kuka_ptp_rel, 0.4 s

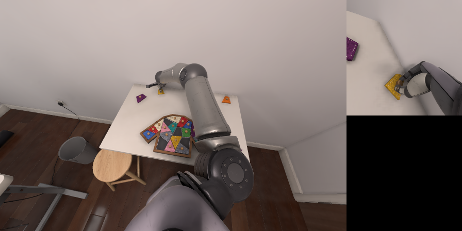R joints 107 33 19 58 104 25 -119, 643 -378 22, 0 0 -100, 86 -52 0, 5, tips 13 26 105, 13 51 106, 5 36 62, -9 34 55. Torso joints 722. Base. Head -40 55. Camera 106 -48 603, 43 -36 -82, -64 -77 0

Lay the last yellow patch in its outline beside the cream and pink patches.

PTP_REL {A1 3.39, A2 0.90, A3 -0.38, A4 2.73, A5 -0.51, A6 1.02, A7 -0.51}
GRIP(0.0)
SET_thumb({thumb_x 1.0, thumb_y 4.4, thumb_z -1.6})
SET_index({index_x 0.6, index_y -5.1, index_z -2.4})
SET_middle({middle_x 0.0, middle_y 0.0, middle_z -3.1})
SET_ring({ring_x 1.0, ring_y 0.2, ring_z -1.7})
